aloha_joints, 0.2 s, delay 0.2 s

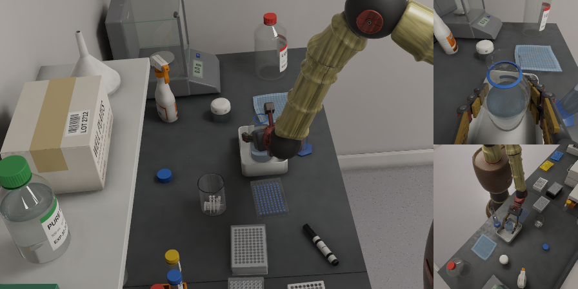R joints 24 41 15 104 69 -46 158, 569 -438 78, 17 -81 -57, -98 -20 0, 70. Torso joints 324. Camera 629 787 1132, 4 -75 -66, -100 2 -8
[0.413, 0.718, 0.263, 1.823, 1.196, -0.804, 2.766, 0.53, 0.324]

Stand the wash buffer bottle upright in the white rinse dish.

[0.416, 0.722, 0.262, 1.819, 1.199, -0.794, 2.762, 0.74, 0.324]
